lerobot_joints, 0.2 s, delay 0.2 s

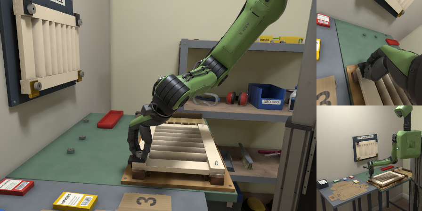R joints -8 36 99 -101 107, 330 -464 66, 1 0 -100, -26 -96 0, 17, tips 15 29 124, 24 62 125, 5 61 124, -10 43 56. Torso joints 859. Base. Camera 853 -73 364, -82 -52 -23, -55 84 4
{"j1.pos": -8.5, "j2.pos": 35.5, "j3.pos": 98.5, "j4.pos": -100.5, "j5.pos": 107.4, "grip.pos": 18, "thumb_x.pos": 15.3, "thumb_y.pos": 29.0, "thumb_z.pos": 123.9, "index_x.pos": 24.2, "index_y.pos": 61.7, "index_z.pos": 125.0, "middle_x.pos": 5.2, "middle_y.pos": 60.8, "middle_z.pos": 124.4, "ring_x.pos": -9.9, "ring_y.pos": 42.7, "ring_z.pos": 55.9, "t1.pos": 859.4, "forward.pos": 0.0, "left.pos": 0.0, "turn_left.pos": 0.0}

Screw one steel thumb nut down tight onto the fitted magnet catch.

{"j1.pos": -8.2, "j2.pos": 35.2, "j3.pos": 98.8, "j4.pos": -101.0, "j5.pos": 107.3, "grip.pos": 3, "thumb_x.pos": 15.3, "thumb_y.pos": 32.2, "thumb_z.pos": 123.5, "index_x.pos": 23.6, "index_y.pos": 60.5, "index_z.pos": 124.4, "middle_x.pos": 5.2, "middle_y.pos": 60.2, "middle_z.pos": 124.8, "ring_x.pos": -9.9, "ring_y.pos": 42.7, "ring_z.pos": 55.8, "t1.pos": 859.5, "forward.pos": 0.1, "left.pos": 0.0, "turn_left.pos": 0.0}
